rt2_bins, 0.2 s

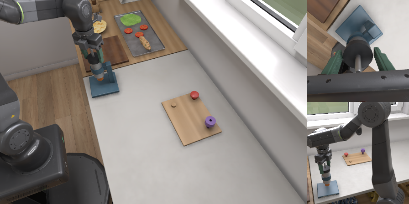R 412 257 186, 0 0 -100, 74 -68 0, 66. Base. Camera 413 -505 792, 20 57 -79, 93 -36 -2

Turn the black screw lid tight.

0 128 127 128 128 128 213 102 128 128 128
